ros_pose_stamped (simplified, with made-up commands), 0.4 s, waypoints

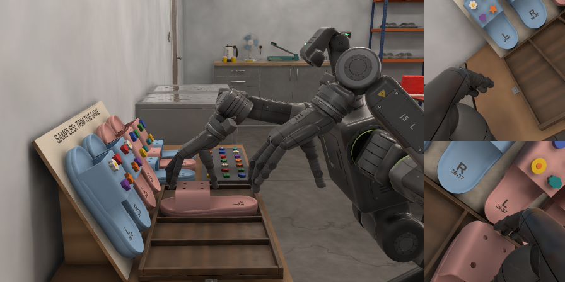R 533 116 75, 0 0 -100, 100 0 0, 95, tips 15 -8 124, 21 102 125, 4 102 125, -13 103 122, -27 100 104. L 359 419 185, 0 0 -100, -100 0 0, 96, tips 15 12 123, 21 -106 124, 4 -106 125, -13 -107 122, -28 -104 102. Base. Camera 510 1116 432, -2 -97 -24, -100 2 0
right_pose: {position: {x: 0.5332, y: 0.1164, z: 0.0747}, orientation: {x: 0.706, y: 0.708, z: -0.001, w: 0.001}}
right_gripper: {position: 0.0955}
right_thumb: {thumb_x: 0.0150, thumb_y: -0.0083, thumb_z: 0.1242}
right_index: {index_x: 0.0211, index_y: 0.1020, index_z: 0.1255}
right_middle: {middle_x: 0.0039, middle_y: 0.1024, middle_z: 0.1254}
right_ring: {ring_x: -0.0126, ring_y: 0.1029, ring_z: 0.1216}
right_little: {little_x: -0.0273, little_y: 0.1003, little_z: 0.1045}
left_pose: {position: {x: 0.3587, y: 0.4192, z: 0.1849}, orientation: {x: 0.707, y: -0.707, z: 0.001, w: 0.001}}
left_gripper: {position: 0.0960}
left_thumb: {thumb_x: 0.0151, thumb_y: 0.0120, thumb_z: 0.1231}
left_index: {index_x: 0.0211, index_y: -0.1057, index_z: 0.1242}
left_middle: {middle_x: 0.0040, middle_y: -0.1062, middle_z: 0.1253}
left_ring: {ring_x: -0.0125, ring_y: -0.1069, ring_z: 0.1215}
left_little: {little_x: -0.0281, little_y: -0.1044, little_z: 0.1022}
base: {forward: 0.0000, left: 0.0000, turn_left: 0.000}

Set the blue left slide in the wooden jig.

right_pose: {position: {x: 0.5353, y: 0.0646, z: 0.1072}, orientation: {x: 0.706, y: 0.708, z: -0.001, w: 0.001}}
right_thumb: {thumb_x: 0.0151, thumb_y: -0.0085, thumb_z: 0.1245}
right_index: {index_x: 0.0210, index_y: 0.1020, index_z: 0.1256}
right_middle: {middle_x: 0.0039, middle_y: 0.1026, middle_z: 0.1253}
right_ring: {ring_x: -0.0125, ring_y: 0.1031, ring_z: 0.1216}
right_little: {little_x: -0.0274, little_y: 0.1013, little_z: 0.1035}
base: {forward: 0.0000, left: -0.0002, turn_left: 0.000}
